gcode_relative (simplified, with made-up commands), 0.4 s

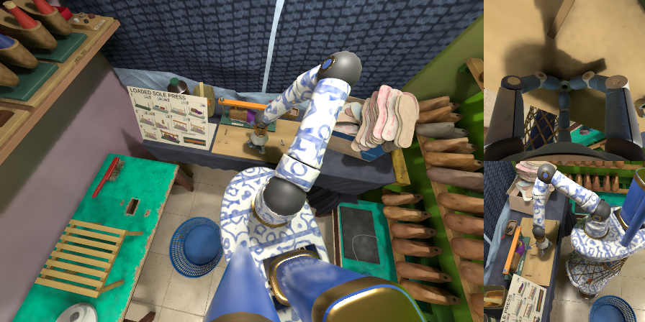R 403 -67 760, -1 0 -100, -36 -93 0, 19, tips 0 -17 131, 15 9 131, -15 8 131. Base. Head -15 66. Camera -3 136 1571, 39 -10 -91, -26 -97 0

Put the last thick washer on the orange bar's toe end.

G91 G1 X-0.1 Y0.0 Z9.2 A0.0 B0.0 C0.0 S3.6
M100 (index) 0.0 1.0 0.8
